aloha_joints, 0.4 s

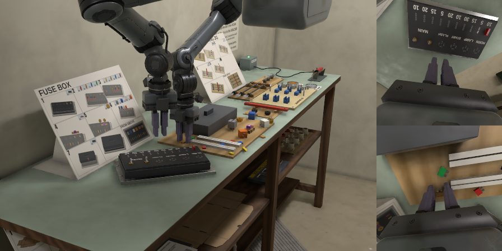R joints 64 18 -114 84 -55 -22 62, 377 -86 22, 0 0 -100, -100 -4 0, 24. L joints 78 44 -117 123 -64 -26 -60, 301 200 152, 0 0 -100, -71 -70 0, 14. Torso joints 633. Base. Camera -436 1377 649, 45 -83 -33, -88 -48 1
[1.364, 0.763, -2.044, 2.151, -1.115, -0.457, -1.042, 0.15, 1.109, 0.311, -1.994, 1.463, -0.951, -0.380, 1.087, 0.26, 0.633, 0.000, 0.000, 0.000]

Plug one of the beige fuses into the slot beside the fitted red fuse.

[1.365, 0.763, -2.044, 2.151, -1.115, -0.457, -1.042, 0.15, 1.109, 0.311, -1.994, 1.463, -0.951, -0.380, 1.087, 0.15, 0.633, 0.000, 0.000, 0.000]
